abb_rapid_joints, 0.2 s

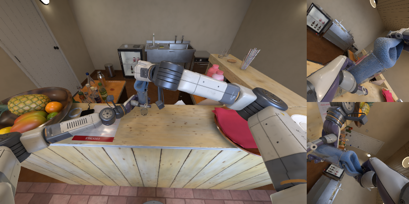R joints 85 22 -71 114 30 -69 -14, 590 47 1353, 92 -13 -38, 14 99 0, 0, tips 13 50 122, 15 70 125, 6 45 63, -10 43 56, -22 42 51. L joints 56 53 -77 111 135 9 20, 566 47 1202, 9 -99 -7, -100 -9 0, 36, tips 15 -3 127, 21 -58 125, 4 -51 124, -13 -57 121, -28 -73 110. Torso joints 865. Base. Head 2 42. Camera 133 3 1583, 74 3 -67, 3 -100 0
T_ROB_R: MoveAbsJ [85.1,22.4,-70.9,114.2,30.5,-68.9,-13.8], vmax, fine, tool0;
T_ROB_R: g_MoveTo 0.0;
T_ROB_R: Set_thumb [13.4,50.0,121.8];
T_ROB_R: Set_index [15.0,69.9,125.4];
T_ROB_R: Set_middle [6.1,44.7,62.6];
T_ROB_R: Set_ring [-9.9,43.3,55.7];
T_ROB_R: Set_little [-21.8,42.1,50.9];
T_ROB_L: MoveAbsJ [55.9,53.3,-77.0,110.6,135.0,9.4,19.7], vmax, fine, tool0;
T_ROB_L: g_MoveTo 36.4;
T_ROB_L: Set_thumb [15.1,-2.9,126.5];
T_ROB_L: Set_index [20.7,-57.6,124.7];
T_ROB_L: Set_middle [4.4,-51.1,123.9];
T_ROB_L: Set_ring [-12.5,-57.4,121.2];
T_ROB_L: Set_little [-27.7,-73.2,109.5];
Set_torso [864.8];
Set_base [0.0,0.0,0.0];
Set_head [2.0,42.0];

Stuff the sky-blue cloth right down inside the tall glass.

T_ROB_R: MoveAbsJ [84.3,22.5,-71.4,114.7,29.4,-68.9,-13.4], vmax, fine, tool0;
T_ROB_R: Set_thumb [17.6,67.8,112.7];
T_ROB_R: Set_index [18.8,44.8,117.1];
T_ROB_R: Set_middle [6.1,44.7,63.0];
T_ROB_R: Set_ring [-10.3,42.9,55.7];
T_ROB_R: Set_little [-21.4,42.0,51.1];
T_ROB_L: MoveAbsJ [55.8,53.3,-76.9,110.6,134.9,9.3,19.7], vmax, fine, tool0;
T_ROB_L: g_MoveTo 21.9;
T_ROB_L: Set_thumb [15.1,-12.9,127.4];
T_ROB_L: Set_index [20.8,-49.6,122.7];
T_ROB_L: Set_middle [4.4,-50.0,123.3];
T_ROB_L: Set_ring [-12.1,-54.9,120.5];
T_ROB_L: Set_little [-27.6,-73.5,109.5];
Set_base [-0.1,0.0,0.0];
